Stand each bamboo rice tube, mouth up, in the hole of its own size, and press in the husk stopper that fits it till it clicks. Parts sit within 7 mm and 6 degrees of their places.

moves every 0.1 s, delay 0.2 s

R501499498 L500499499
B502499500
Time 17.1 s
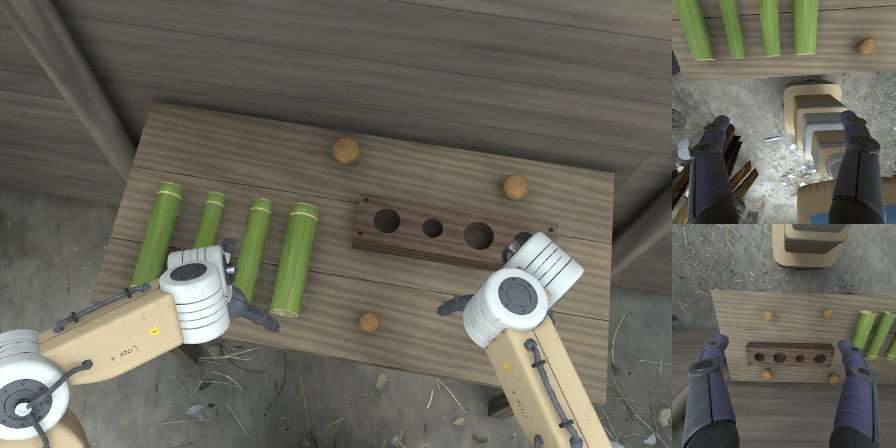C569 R557743309500600500402500518126t500426646i500574647e563683249 L458766315500600500598500482126t500575646i500426647e416687278

B508498500
B515496501
L502499500 B523493501
B529490501
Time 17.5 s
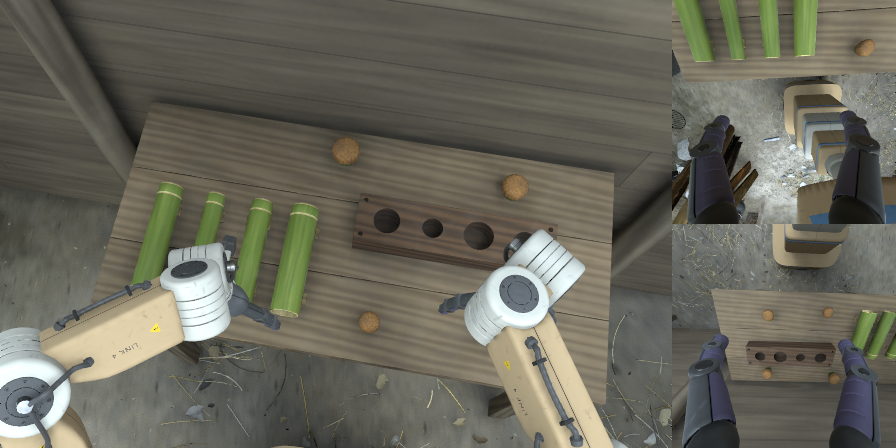C569 R558743310500600500402500518126t500426646i500574647e563683251 L458766317500600500598500482126t500575646i500426647e417687279

B535489501
B539488501
B543487501
B543487502
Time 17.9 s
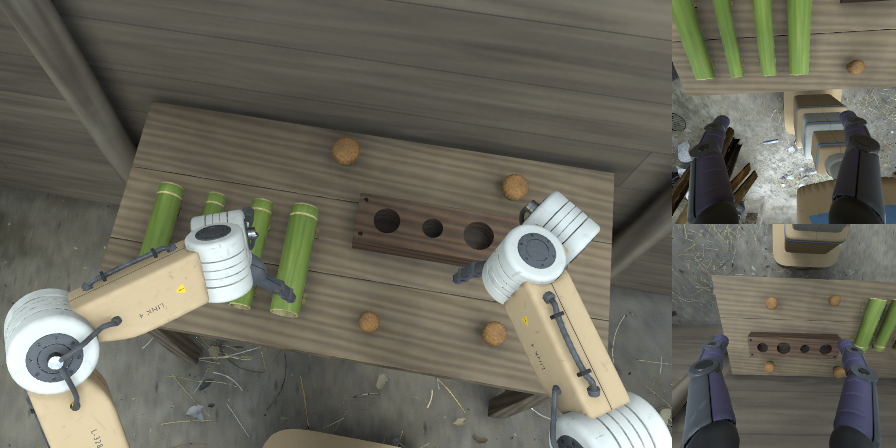C569 R564743323500600500402500518126t500426646i500574647e569683261 L465766328500600500598500482126t500575646i500426647e423687290

B541488502
B540488501
R500499497 B536489501
B532490501
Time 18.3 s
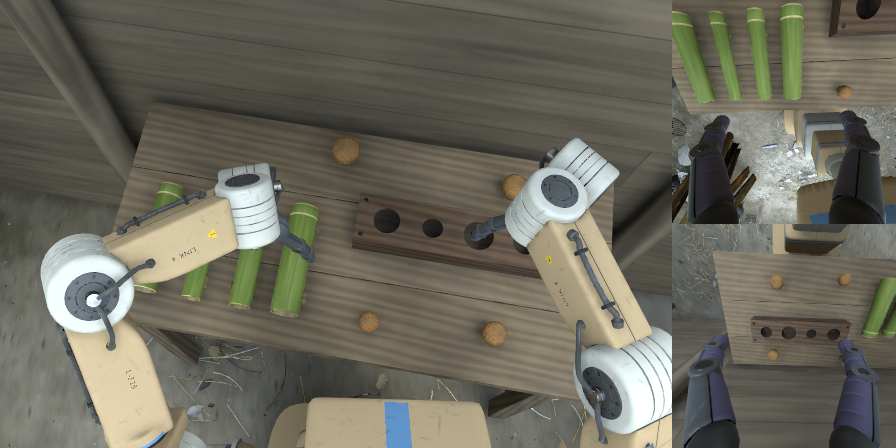C569 R572743340500600500402500517126t500426646i500574647e577683278 L472766345500600500598500483126t500575646i500426647e430687306

B525492501
B519494501
B511497500
hold
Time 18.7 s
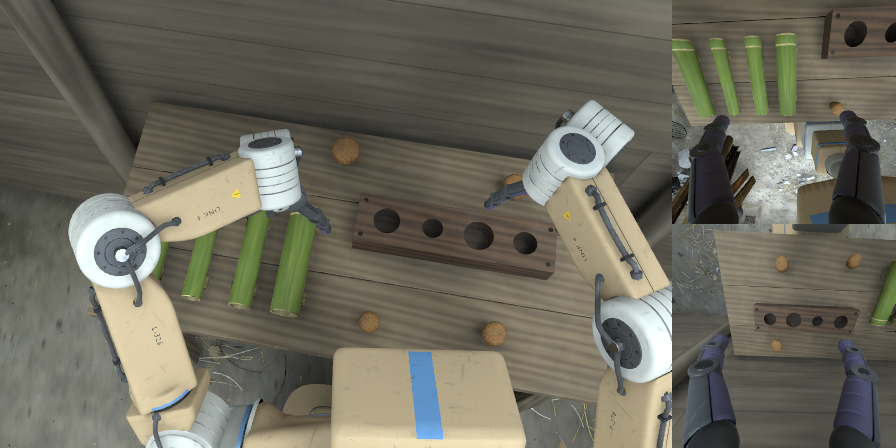C569 R578743351500600500401500517126t500426646i500574647e584682290 L478766356500600500599500483126t500575646i500426647e437687318

hold
hold
hold
hold
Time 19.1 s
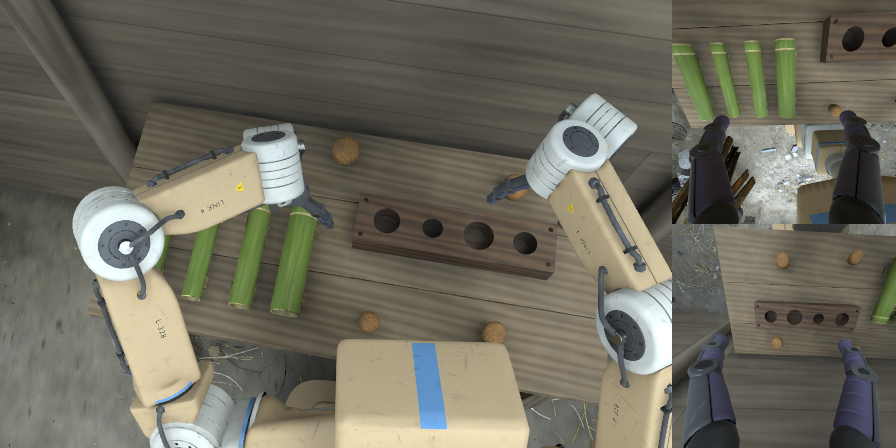C569 R578743352500600500401500517126t500426646i500574647e585682293 L479766357500600500598500483126t500575646i500426647e438687320

R500503492 L496507500502500500500t500489500i500511500
R498507483 L488517500504500499500t500488500i500512500
R496513472e534492490 L479532500510500498500t500489500i500511500
R494518463e543493488 L473543501515500498500t500493499i500510499
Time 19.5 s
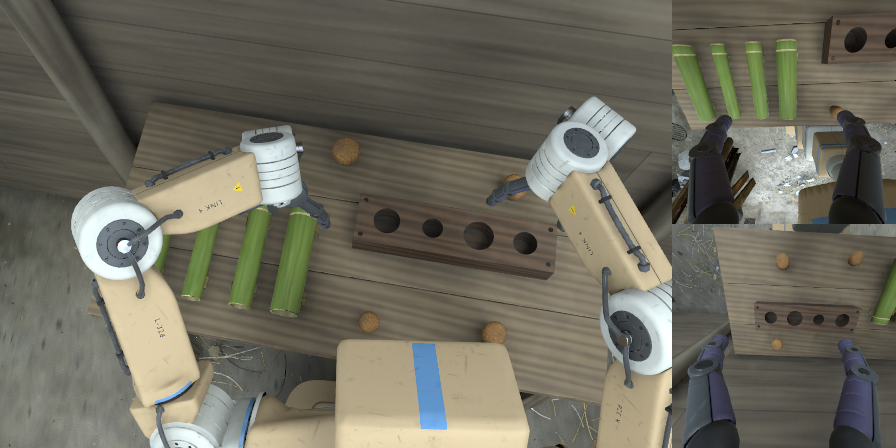C569 R578744351500600500401500517126t500426646i500574647e586682293 L478769358500600501598500483119t500568647i500433647e437688321

R492522455e547498489 L471552501519500497500t500494500i500511500e454536505
R492523453 L471554502520500496500t500495500i500511500e455545506
R493522456 L475554503520500496500t500494500i500512500e461552507
R495520461 L480551503517500497500t500493500i500511500e469552506
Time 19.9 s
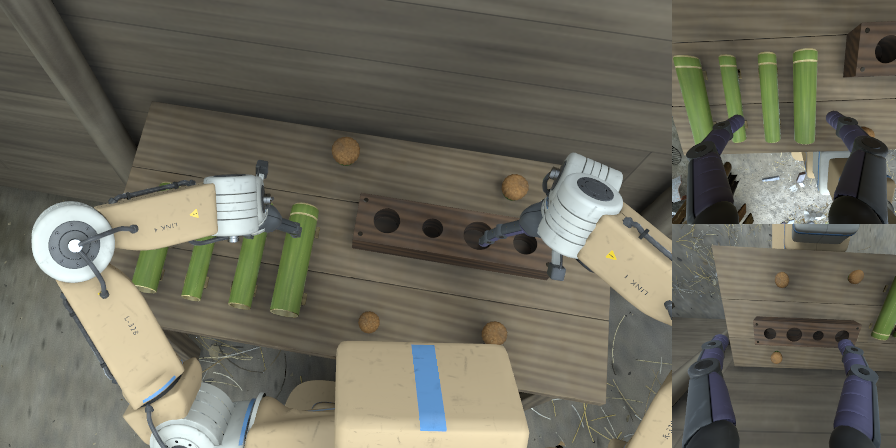C569 R575752336500600501401500517126t500426646i500574647e603679288 L467788359504597522598500483095t500557646i500446647e421697322

R496514471 L488538502511500499500t500492500i500505500e482543506
R498510480 L493526501t500492500i500504500
R500504490 L498511501t500492500
R501501495 L500503500501500500500t500501500i500507499
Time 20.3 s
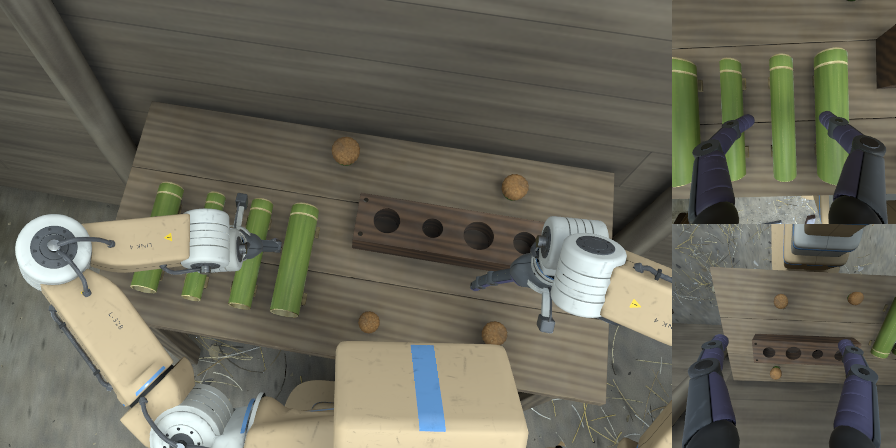C569 R572760322500600501401500517126t500426646i500574647e615681285 L459807361507591541599500483075t500549646i500457647e408718324

Lt500490499i500523496
Lt500498500i500503500
Lt500498500i500493501
hold
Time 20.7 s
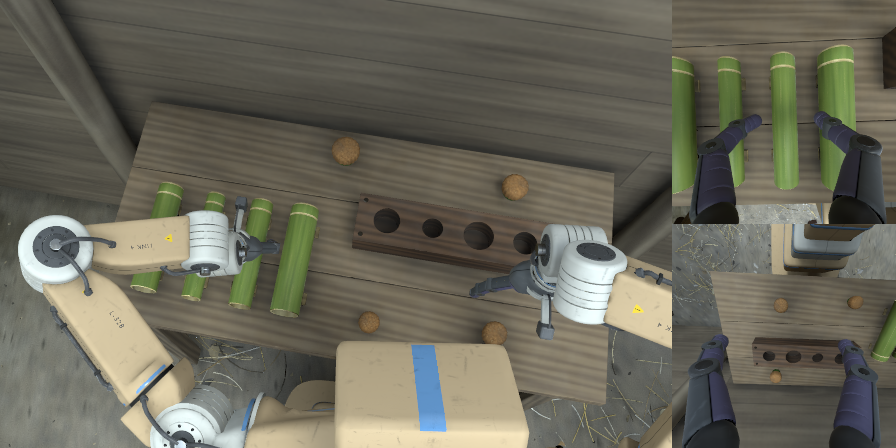C569 R572760320500600500401500517126t500426646i500574647e617682285 L459809362507591542599500483054t500541646i500470645e407721325

R501499498 L501497499
L502497499
hold
L501498498
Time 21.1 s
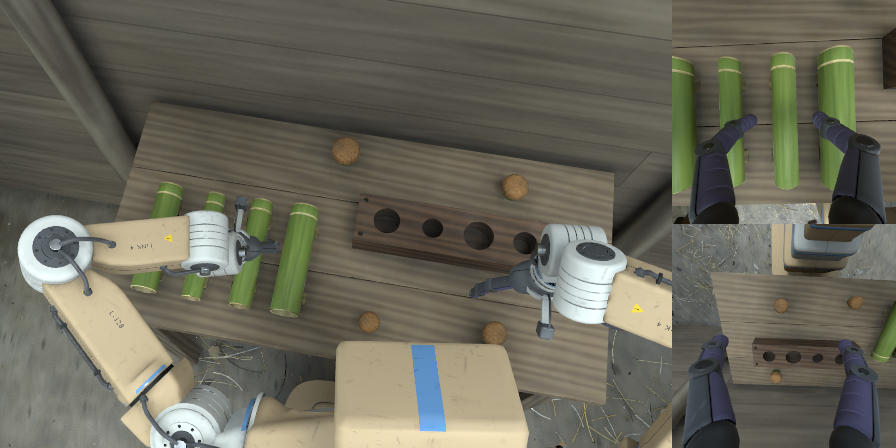C569 R572761320500600500401500517126t500426646i500574647e617682285 L459808362507591542599500483065t500541646i500460647e407721325

hold
hold
L501508500t500495500i500505500
L501518500
R501499499 L501525500t500495500i500505500
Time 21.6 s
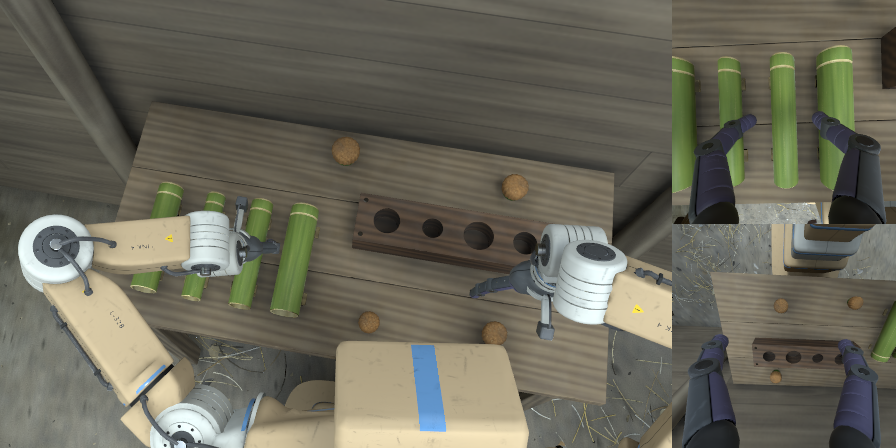C569 R572760320500600500401500517126t500426646i500574647e617682285 L459808362507590542599500483065t500541646i500459647e407720325

L501526500t500495500i500505500e500526506
L501523500t500495500i500505500
L500518500t500495500i500505500
L500512500t500495500i500505500
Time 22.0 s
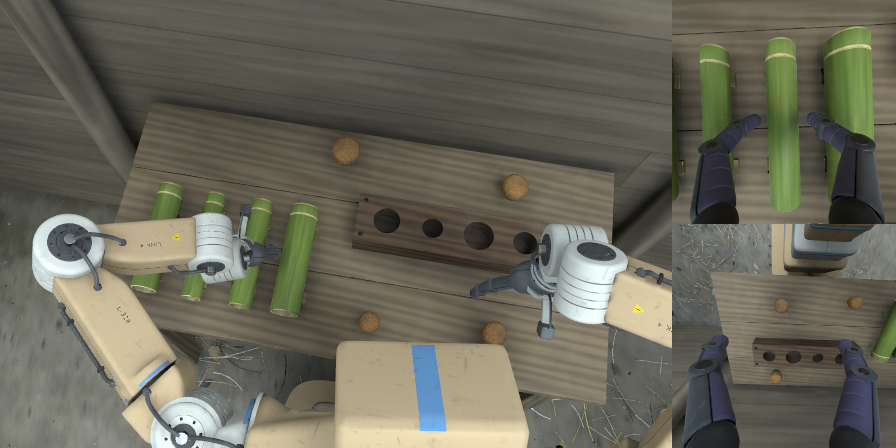C569 R573760320500600500401500517126t500426646i500574647e617682285 L459820362507591541599500483052t500534646i500466647e408728327

R501499498 L501508499t500495500i500505500
Lt500495500i500505500
Lt500495500i500501500
Lt500494498i500510497
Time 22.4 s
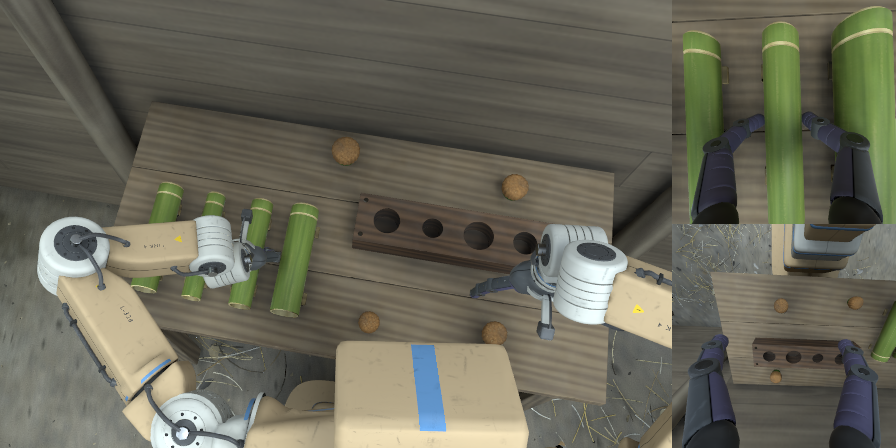C569 R573760320500600500401500517126t500426646i500574647e617682285 L459825362507591542599500483041t500528646i500470647e408733328

Lt500482493i500529489
Lt500471487i500544479
Lt500468485i500547475
L500496499t500468485
L501493499
L501484499
L502475499
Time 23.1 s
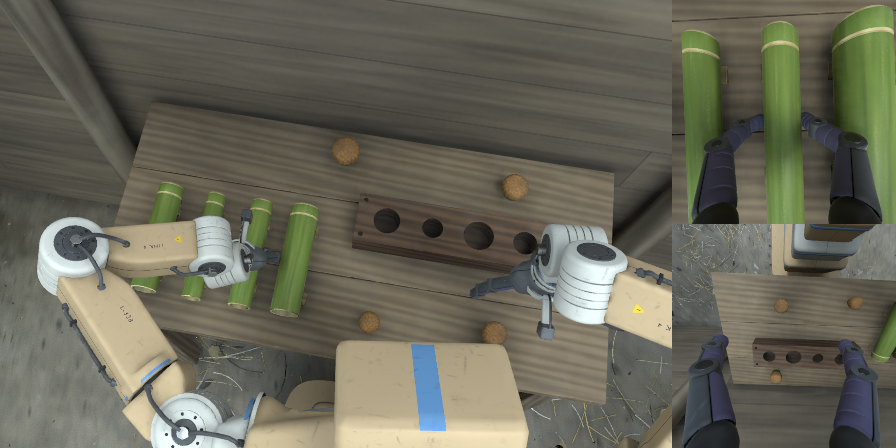C569 R573760320500600500401500517126t500426646i500574647e617682285 L459825362507591542599500483036t500525645i500472646e408733328

L506460499499498499500
L512449499497495496500
L524446500492490491500e512466499
L535450500488485487500e516469502
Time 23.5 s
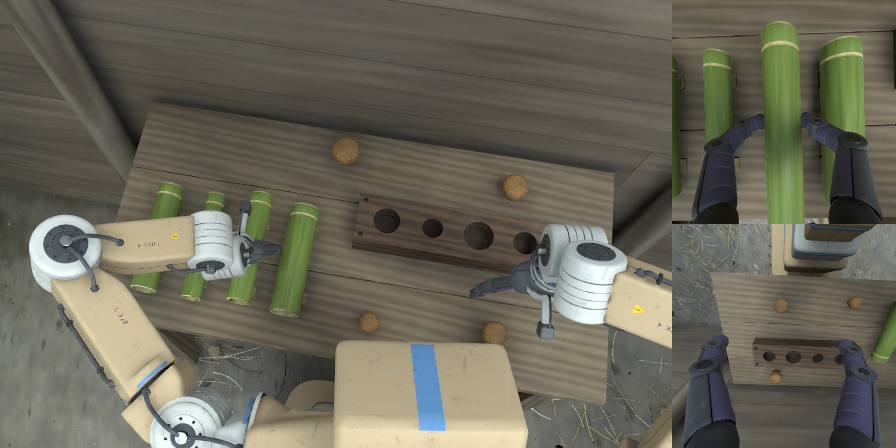C569 R573760320500600500401500517126t500426646i500574647e617682285 L461813362508591541599498485036t500525645i500472646e408727327

L544457500486481484500e520476506
L549464500485479482500e521484508
L551472500485479481500e521492510
L554476500484479481500e522498512
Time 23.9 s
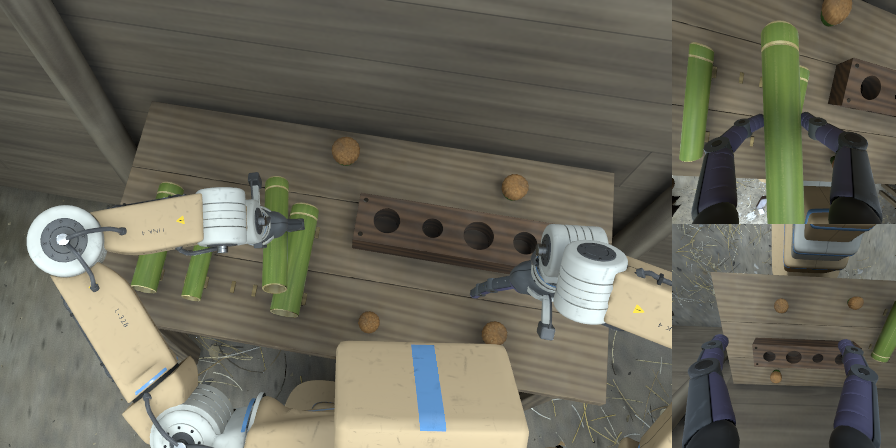C569 R573760320500600500402500517126t500426646i500574647e617682285 L476794362518594528597479509036t500525645i500472646e413715327

L555480500485480481500e523503513
L556482499485480481500e521507513
L556485499485480481500e520510513
L555488499486480482500e520513513
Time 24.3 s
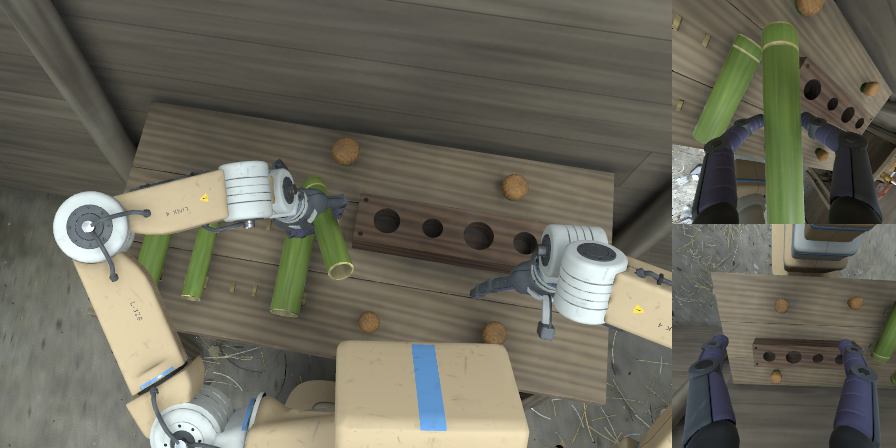C569 R573760320500600500401500517126t500426646i500574647e617682285 L499785363537592515581460544036t500525645i500472646e422713332

L556490499485479481500e521516513
L556491499485479481500
L556491500486479481500
L556493499486479481500
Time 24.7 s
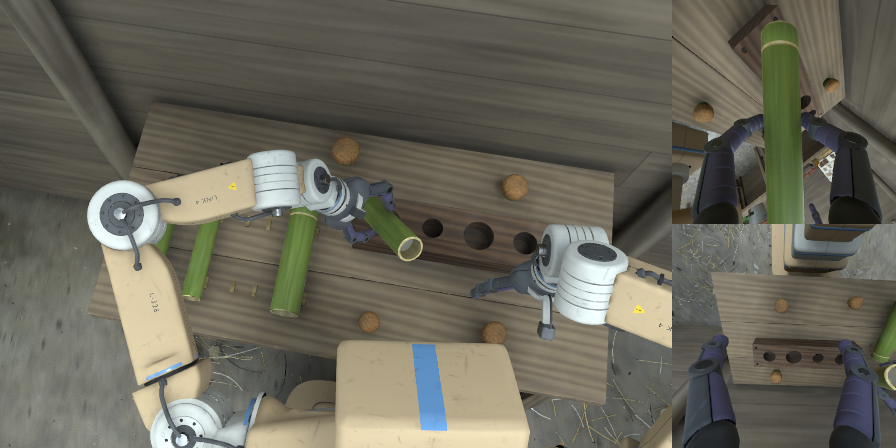C569 R573760320500600500401500517126t500426646i500574647e617682285 L522781363556582510552456573036t500525645i500472646e431718337

L557494498485479481500
L556494498485479481500
L556495499486479481500
L557496498486479481500e536526504
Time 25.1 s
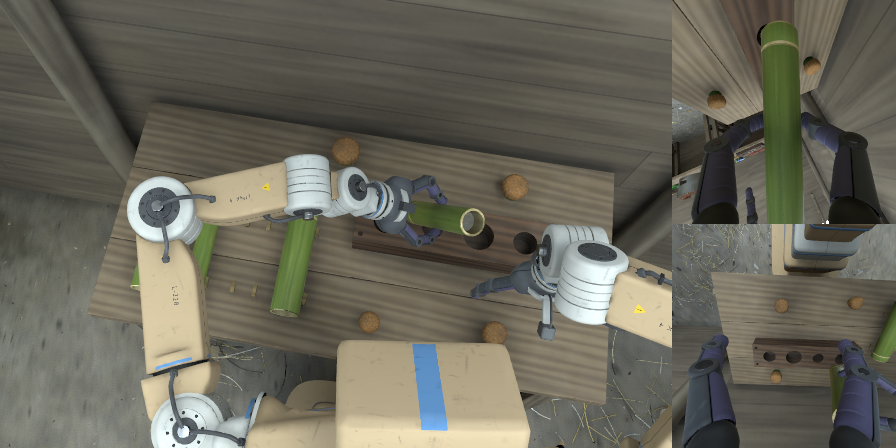C569 R573760320500600500401500517126t500426646i500574647e617682285 L547779363572568512516466593036t500525645i500472646e441727342

L558498498485479481500
L557500498486480482500
L556505498489483485500
L552508498492487489500
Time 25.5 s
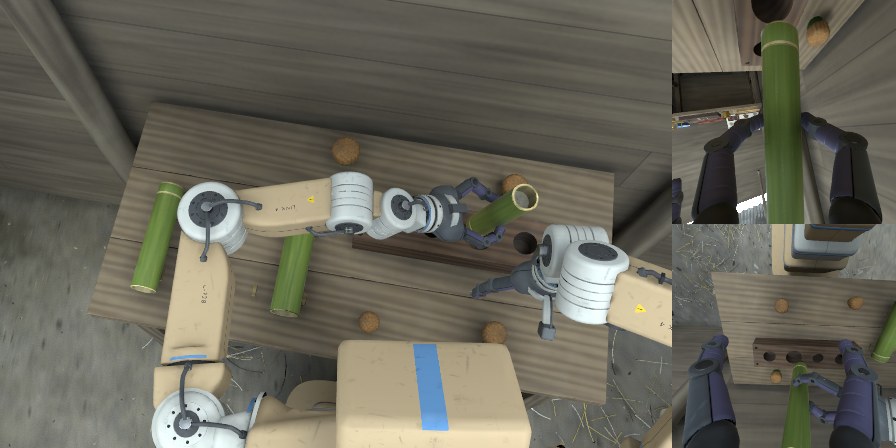C569 R573760320500600500401500517126t500426646i500574647e617681285 L571778363583551523482487597036t500525645i500472646e455738344

L536511498496493494500
L519512498
L507507499
hold
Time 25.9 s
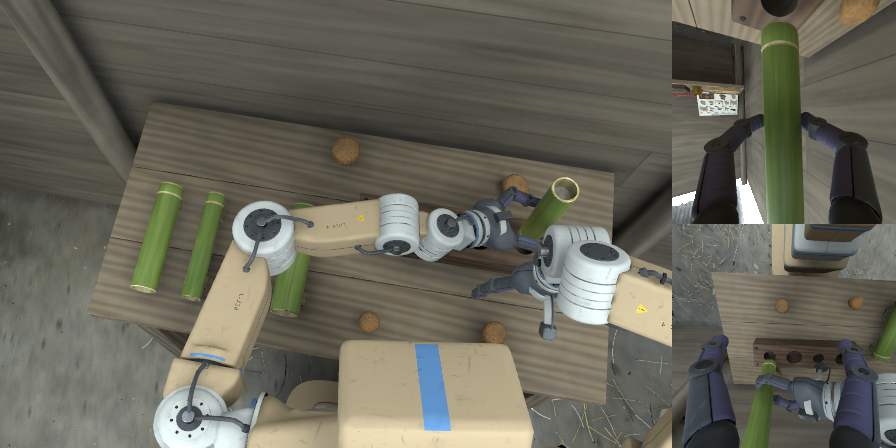C569 R573761320500600500401500517126t500426646i500574647e617682285 L590782363585543530466501594036t500525645i500472646e473748340

hold
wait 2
L498498499
L497498499
L496498499
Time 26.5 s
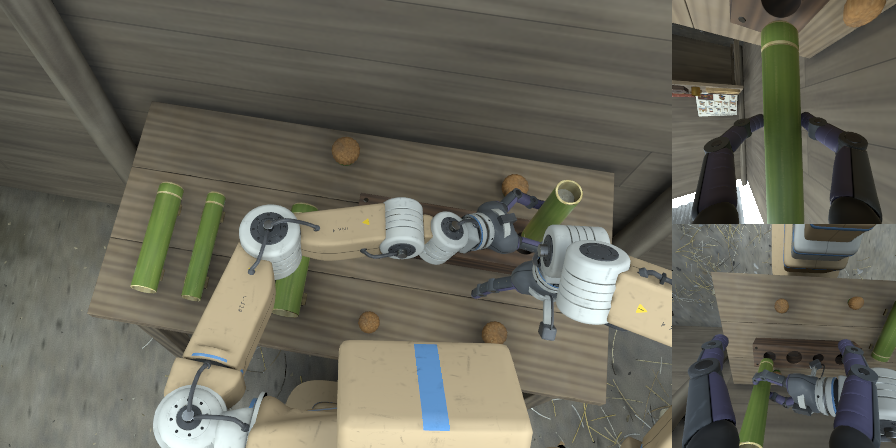C569 R573761320500600500401500517126t500426646i500574647e617682285 L592783363585543531466500594036t500525645i500472646e475750339

hold
hold
hold
L499507499
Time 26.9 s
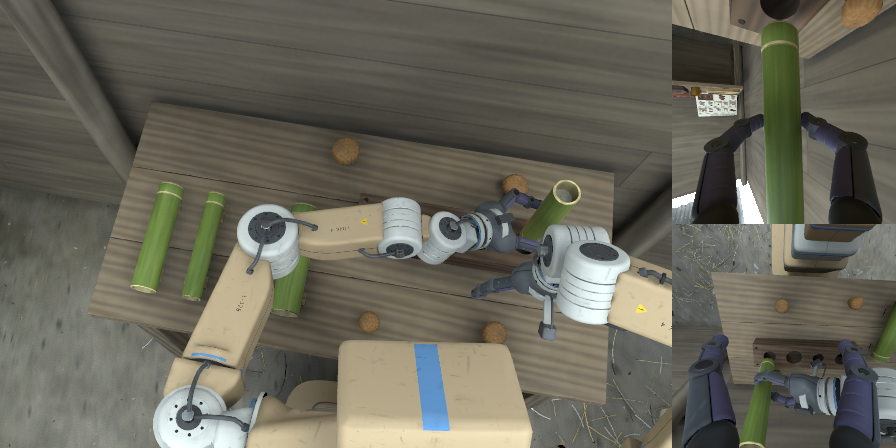C569 R573760320500600500401500517126t500426646i500574647e617682285 L591783363585543531466500594036t500525645i500472646e475750340

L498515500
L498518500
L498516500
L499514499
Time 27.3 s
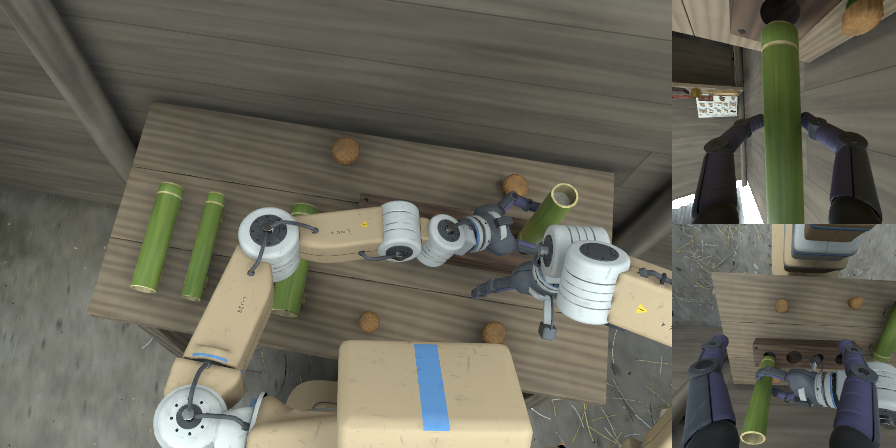C569 R573761320500600500401500517126t500426646i500574647e617682285 L591788363585543531466500594036t500525645i500472646e475752339

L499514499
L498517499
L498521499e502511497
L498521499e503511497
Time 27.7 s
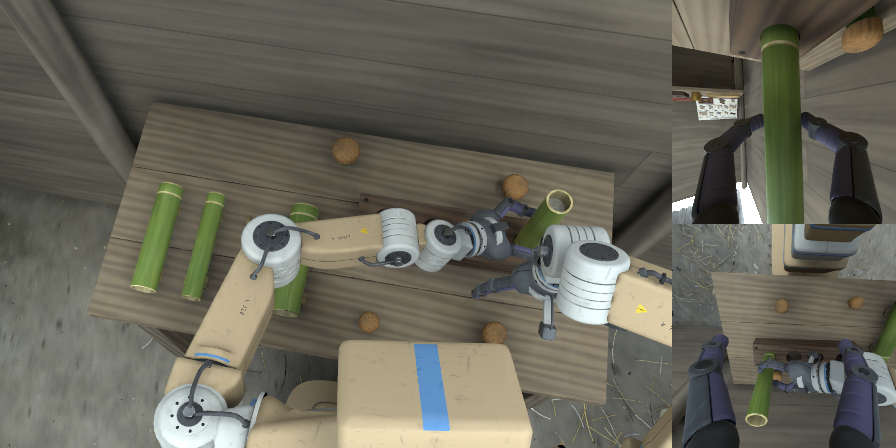C569 R573760320500600500401500517126t500426646i500574647e617682285 L591795363585542531466500594036t500525645i500472646e475756338

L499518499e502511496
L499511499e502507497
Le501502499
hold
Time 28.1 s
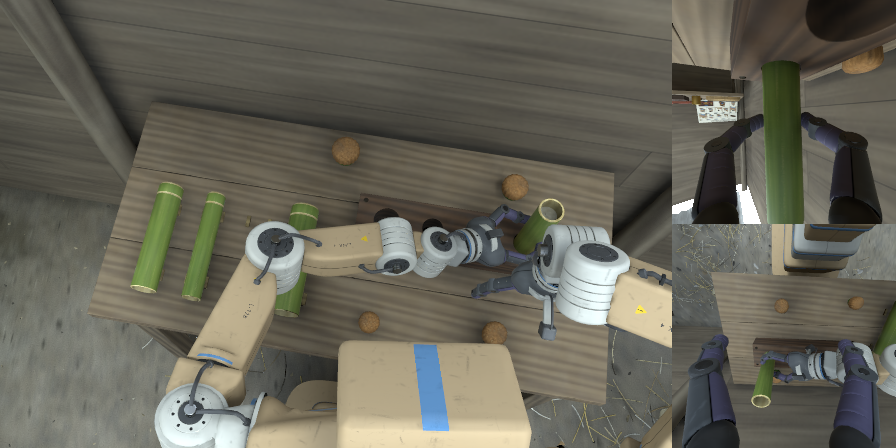C569 R573760320500600500401500517126t500426646i500574647e617682285 L591803363585543531466500594036t500525645i500472646e475761337

hold
L498498499t500476490i500537484
L496498498t500491498i500514497
L489497495t500501500i500499500
L480495492t500503500i500497500
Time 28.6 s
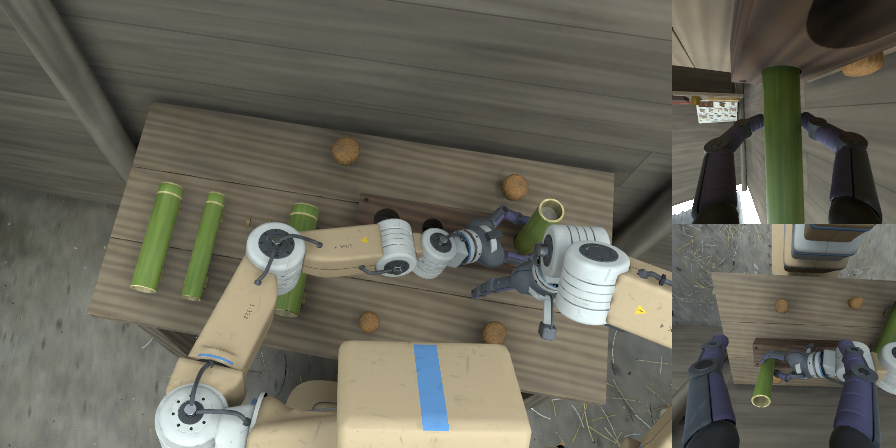C569 R573760320500600500401500517126t500426646i500574647e617682285 L591804363585543531466500594036t500525645i500472646e475762337

L464493488t500504500i500496500
L450491486t500517500i500484500
L442490487500500499500t500519500i500484500e443494507
L438489489t500514500
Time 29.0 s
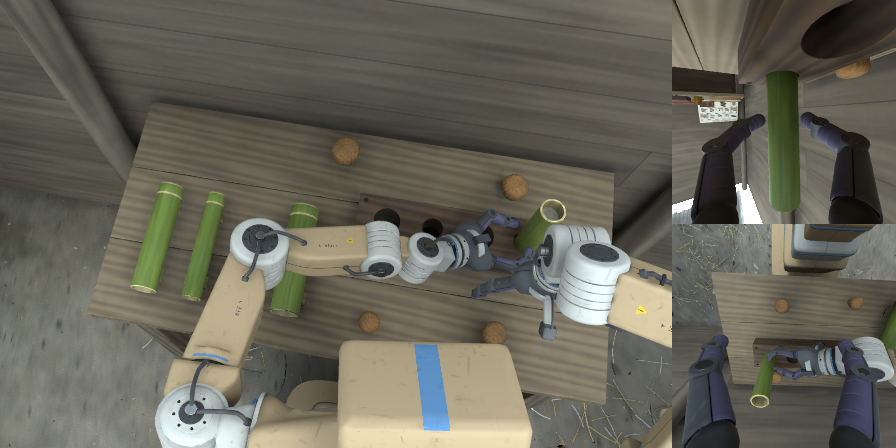C569 R573761320500600500401500517126t500426646i500574647e617682285 L582802360585543531466500594042t500528645i500469646e466762339

L437488492500500500500
L436488494499498501500
L437487496494491505500t500501500
L439487497488484509500e466461497
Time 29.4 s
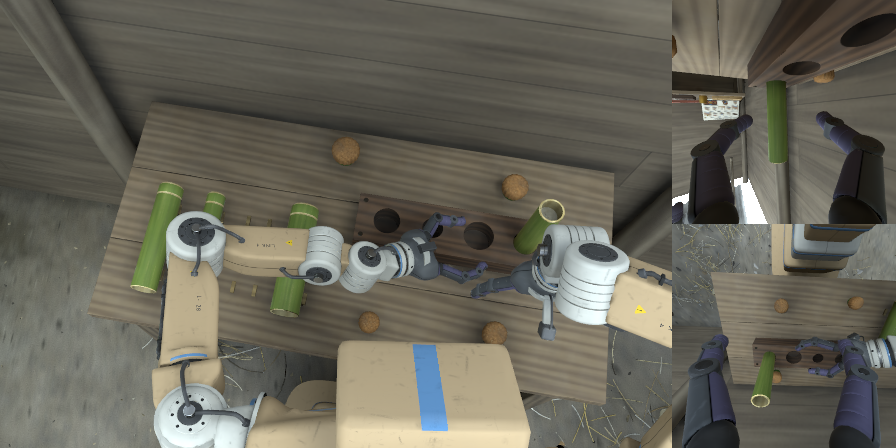C569 R573760320500600500401500517126t500426646i500574647e617682285 L558798356585542532465500594076t500546646i500454646e442759340

L443486498485479512500e485446502
L445487500485477513500e498438503
L444486503485475514500
L443488504484475515500
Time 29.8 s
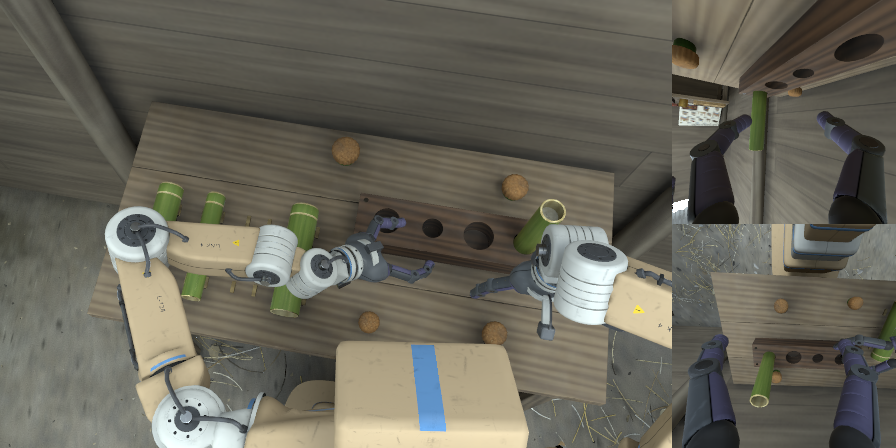C569 R573760320500600500401500517126t500426646i500574647e617682285 L532794354573555540448508585077t500547646i500454646e426746338

L443491505484474515500
L441495505484474515500
L444502504484474515500e501469491
L446511504484474515500e504469491
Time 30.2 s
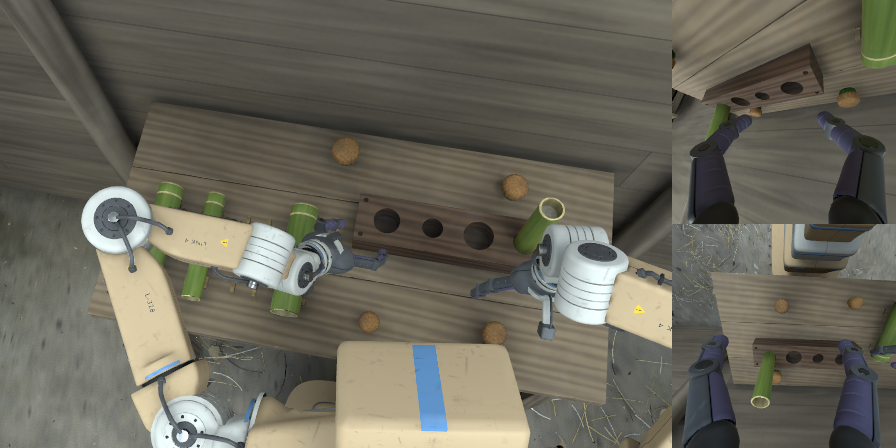C569 R573760320500600500401500517126t500426646i500574647e617682285 L508790356546576546420512559077t500547646i500454646e426722337

L457523503486478513500e510482497
L468532502489482511500e513501506
L482530500493489507500e511511509
L493524499
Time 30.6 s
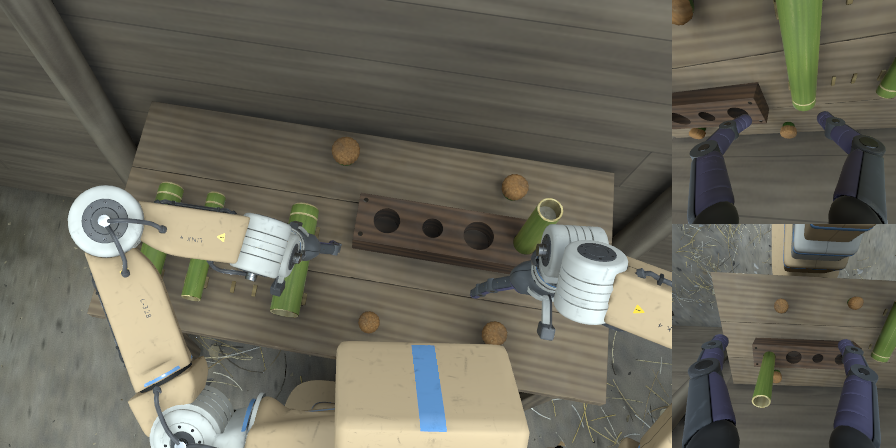C569 R573760320500600500401500517126t500426646i500574647e617682285 L486796358515591538404505527077t500547646i500454646e427712333

L499512499
hold
hold
hold
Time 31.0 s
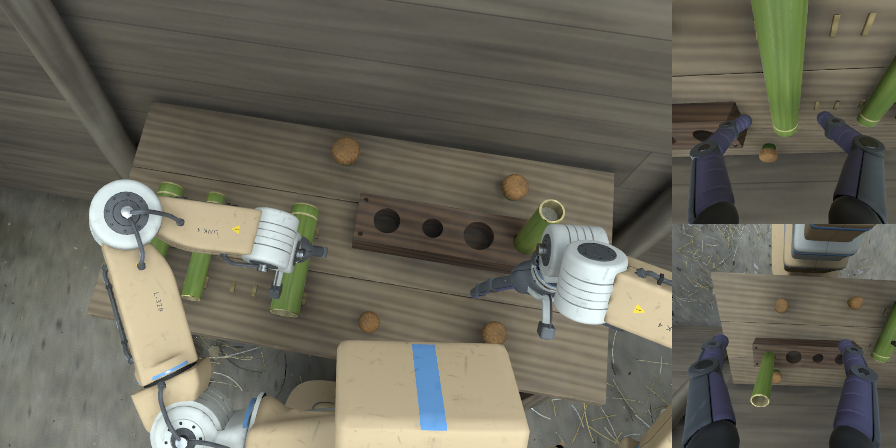C569 R573760320500600500401500517126t500426646i500574647e617682285 L481806358506594533402500517077t500547646i500454646e430716336

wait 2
L501498499
L502498499
hold
L501499498
hold
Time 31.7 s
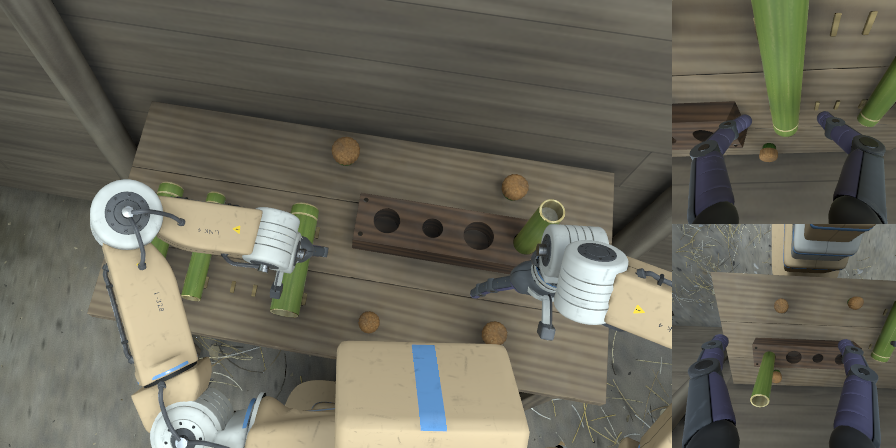C569 R573760320500600500401500517126t500426646i500574647e617682285 L481806358506594534402500517077t500547646i500454646e430716336

hold
L500509499t500495500i500505500
L499519500
L499525501i500505500
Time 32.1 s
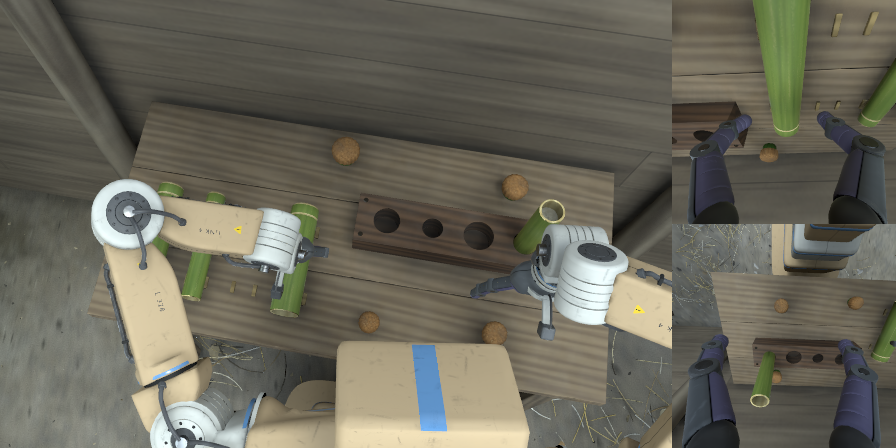C569 R573760320500600500401500517126t500426646i500574647e617682285 L481806358506594534402500517077t500547646i500454646e431716337

L500526501t500495500i500505500
L501524500t500495500i500505500
L500519499t500495500i500505500
L500513499t500495500i500505500
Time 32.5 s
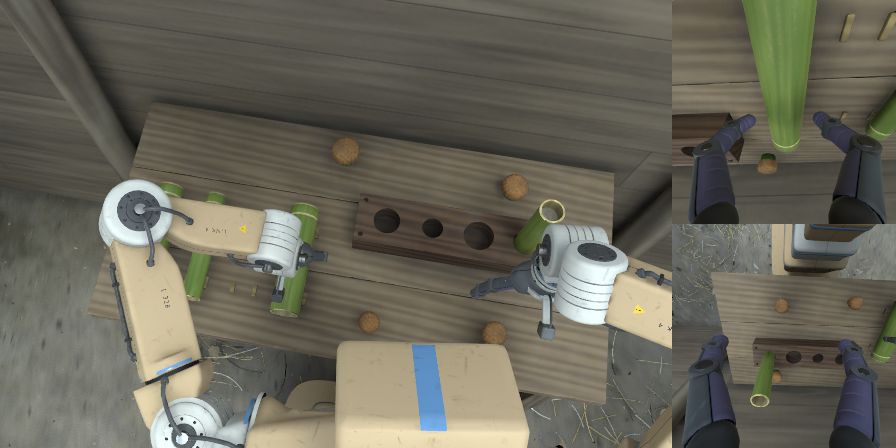C569 R573760320500600500401500517126t500426646i500574647e617682285 L481816358506594533402500517066t500542646i500459646e432724339

L500508499t500495500i500505500
L500503499t500499500i500505500
Lt500501500i500505500
Lt500493499i500509499
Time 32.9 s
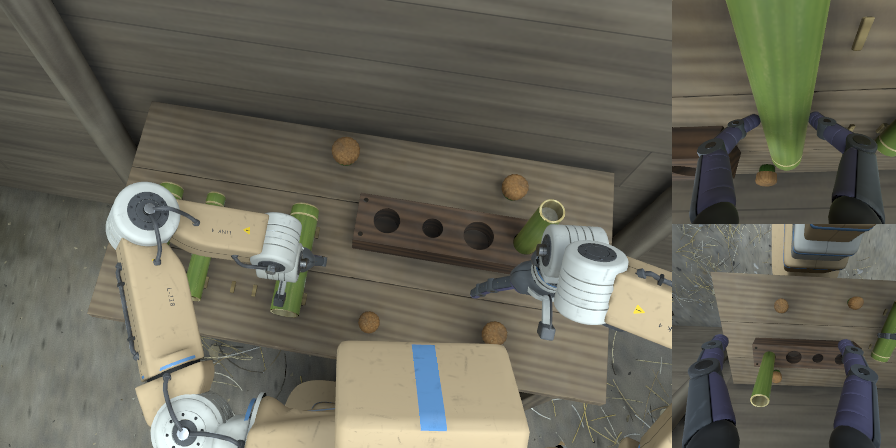C569 R573760320500600500401500517126t500426646i500574647e617682285 L481823358506594533402500517054t500536646i500465646e432729340

Lt500479495i500527492
Lt500467489i500542482
Lt500465487i500546478
L500496499t500465487i500547478
L501493499
L501485499i500548477
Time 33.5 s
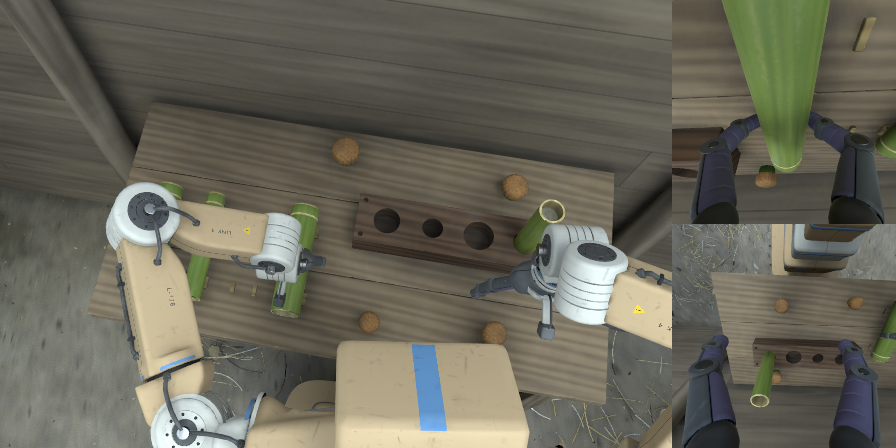C569 R573760320500600500401500517126t500426646i500574647e617682285 L481824359506594534402500517048t500533645i500468646e432729340

L501474499500499500500e498479496
L504457499497497498500e495470492
L509446500493494495500e492465488
L515446502487489491500
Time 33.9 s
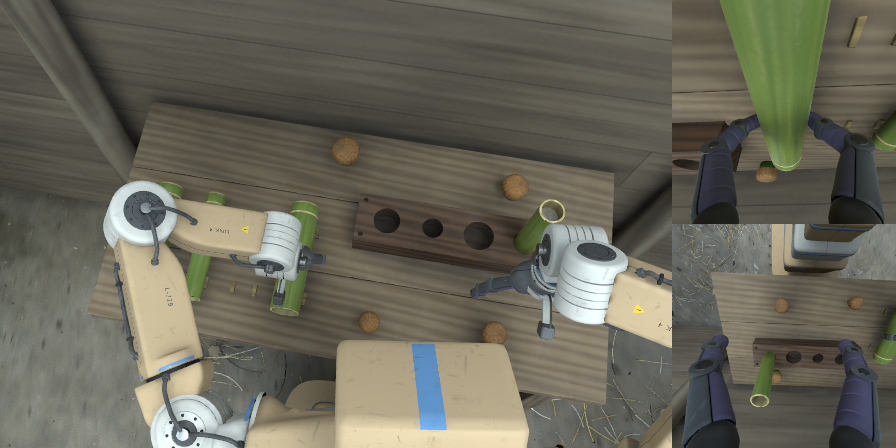C569 R573760320500600500401500517126t500426646i500574647e617682285 L481819359506594533401500517048t500533645i500468646e432725339

L523450504482484487500
L530458504479482485500
L535463504479482485500
L540469505479482485500
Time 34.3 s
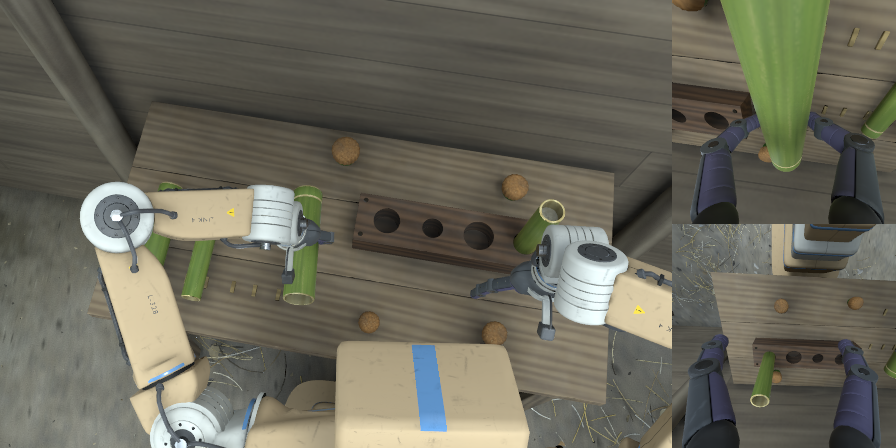C569 R573760320500600500401500517126t500426646i500574647e617682285 L487798359513597518401514501048t500533645i500468646e428714335

L543474505479481484500
L545479504479481484500
L544482504479482485500
L545486504480482485500
